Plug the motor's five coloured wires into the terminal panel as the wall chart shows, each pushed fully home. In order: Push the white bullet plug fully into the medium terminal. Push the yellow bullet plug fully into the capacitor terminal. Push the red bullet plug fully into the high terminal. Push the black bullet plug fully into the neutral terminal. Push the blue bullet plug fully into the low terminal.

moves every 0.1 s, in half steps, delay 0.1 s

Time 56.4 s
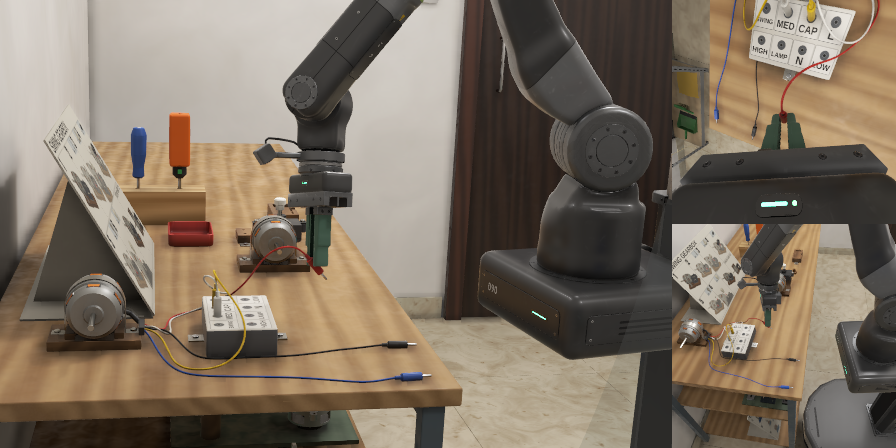C513 R498593590495595471449523583009e541453594

R470488456485494536500
R471492456486494534500
R472496460488494532500
R475498465491496531500
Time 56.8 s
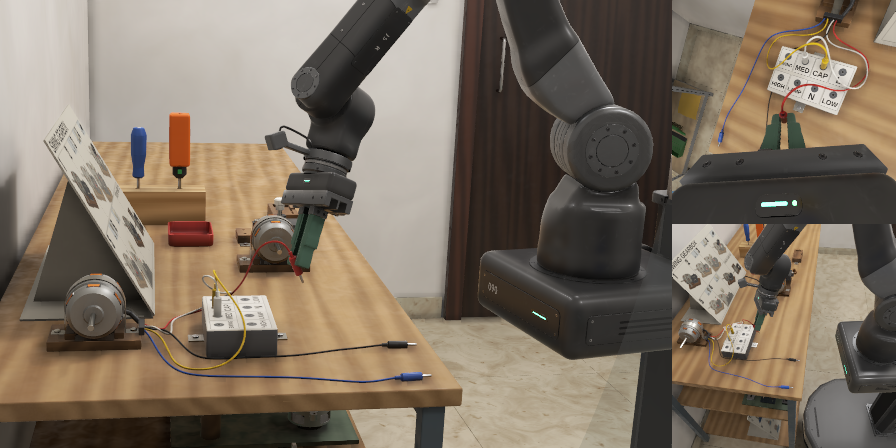C513 R491592580472588461441516579009e542453594

R477500468492496527500
R476502470492494525500
R476504472494494523500
R474510473494494523500
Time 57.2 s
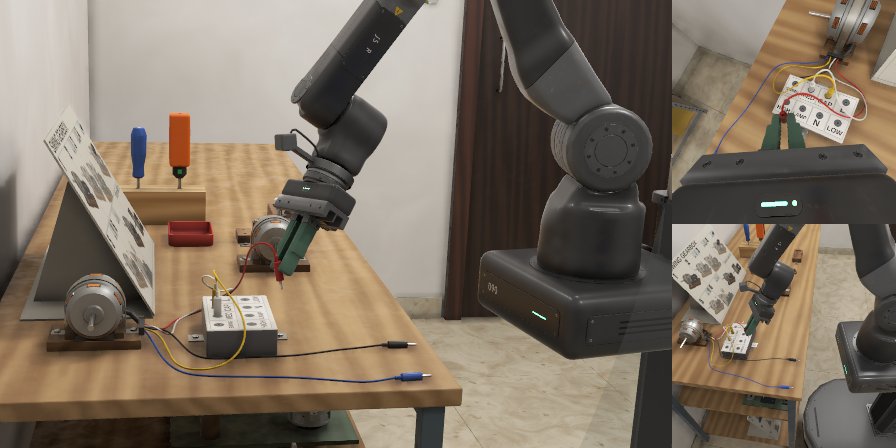C513 R485592574457578456436508576009e537456596

R474518473495494521500
R474528479496496516500
R480532487498498510500
R489524493499498506500
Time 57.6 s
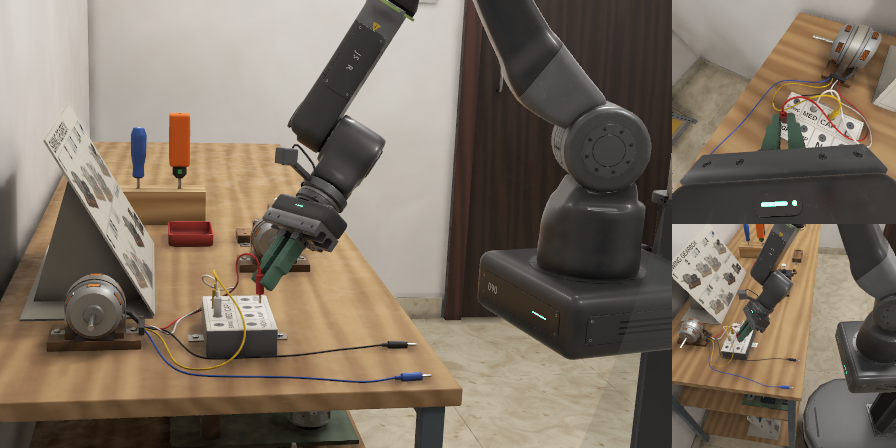C513 R479597569448571453433500574009e527463599

R499514496
R502508499
R502506499
hold
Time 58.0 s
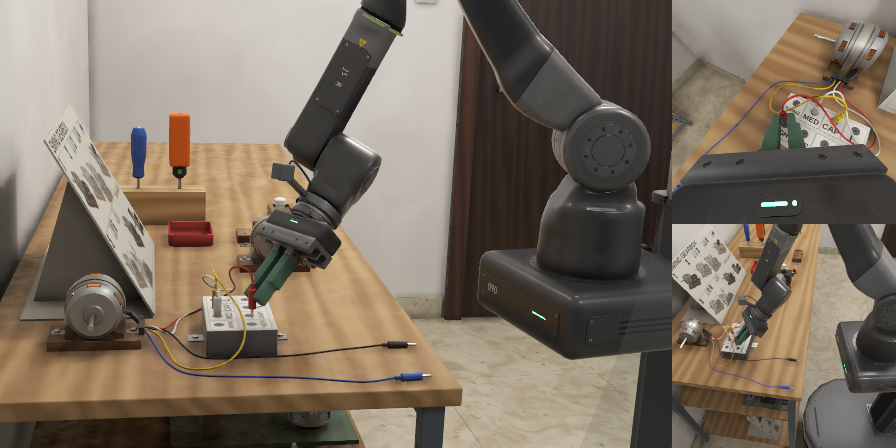C513 R478600568447570452432499574009e524466600

hold
hold
R502502500500500498500
R502506500
